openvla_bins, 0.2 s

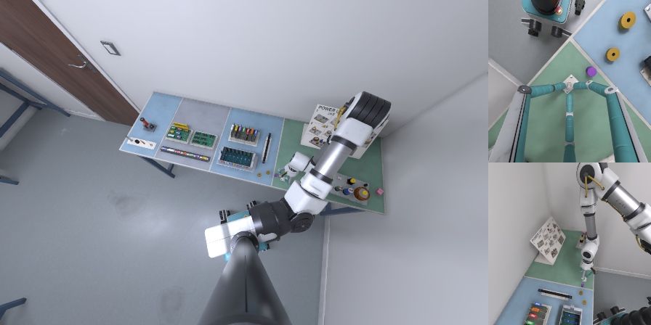R 273 98 1078, 0 36 93, -1 -93 36, 19, tips 0 -16 200, 14 8 200, -14 8 199. Base. Camera 1927, 0 -36 -93

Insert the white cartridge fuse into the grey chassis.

128 128 128 128 128 128 18 128 132 128 125 126 128 130 126 128 128 128 128
